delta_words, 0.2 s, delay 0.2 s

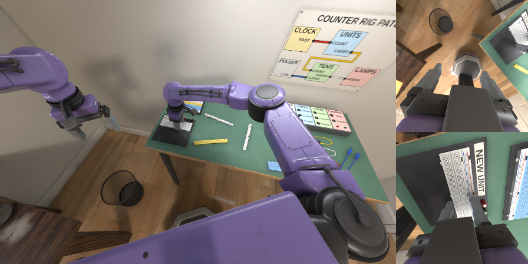R -96 573 449, 0 100 1, 25 -1 97, 44. L -322 372 264, 0 100 0, 93 0 36, 94. Camera 1418, 0 82 57, 100 0 0

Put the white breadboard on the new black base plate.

R left 2 up 5 near 7 tipaway 0 L right 0
